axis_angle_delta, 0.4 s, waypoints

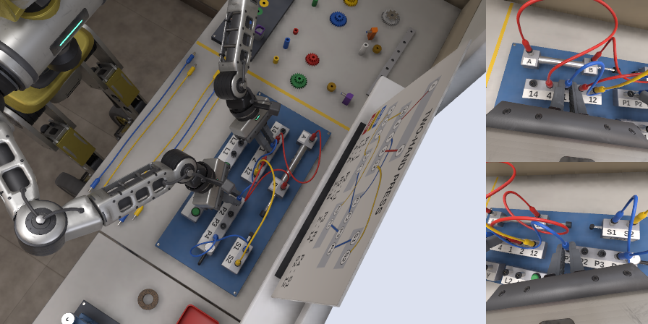R 568 -62 91, 60 21 -77, 32 -95 -1, 11. L 569 106 90, 64 -5 -77, -10 -99 -2, 11. Base. Camera 649 -335 1163, -10 32 -94, 86 50 8

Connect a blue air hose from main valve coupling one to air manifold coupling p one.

right position: 0.0 0.0 -1.2; rotation: -0.65 0.27 0.72 0.9; gripper: 0.0
left position: 0.0 0.0 -1.2; gripper: 0.0
base: 0.0 0.0 0.0
